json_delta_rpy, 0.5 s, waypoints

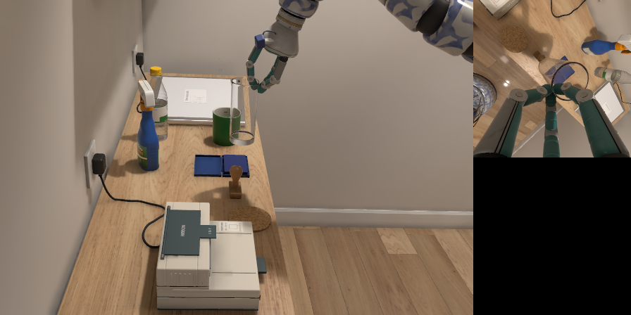R 491 -733 276, 18 -27 -95, -42 -89 17, 0, tips 0 -8 146, 9 5 147, -7 1 145. Camera 1360 -42 672, -67 -58 -47, -67 74 5

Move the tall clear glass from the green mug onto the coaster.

{"arm": {"position": {"x": 75.8, "y": 98.3, "z": -34.6}, "rotation": {"roll": -0.3, "pitch": 0.6, "yaw": 9.6}, "grip": 0.01, "thumb": {"thumb_x": 1.0, "thumb_y": 11.0, "thumb_z": -6.0}, "index": {"index_x": -18.6, "index_y": -12.4, "index_z": -13.9}, "middle": {"middle_x": 15.1, "middle_y": -5.9, "middle_z": -9.2}}}
